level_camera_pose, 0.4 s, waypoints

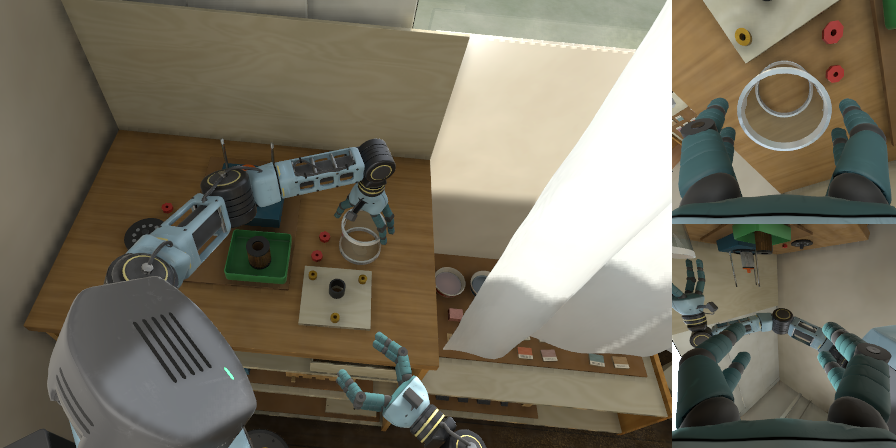R 93 832 274, -71 0 70, -70 0 -71, 80, tips 19 -48 131, 19 48 131, -19 48 131, -19 -48 131. L 120 933 650, 0 100 0, -83 0 56, 112, tips 19 66 131, 19 -66 131, -19 -66 131, -19 65 131. Base. Camera 1052, 4 82 57, 100 -5 0
R523708318429500570430500429080t500500500i500500500m500500500r500500500 L530733413500600500417500556112t500500500i500500500m500500500r500500500 B500500500

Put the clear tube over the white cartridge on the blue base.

Rr500499500 L530739413500600500417500556112i500501500m500501500r500501500
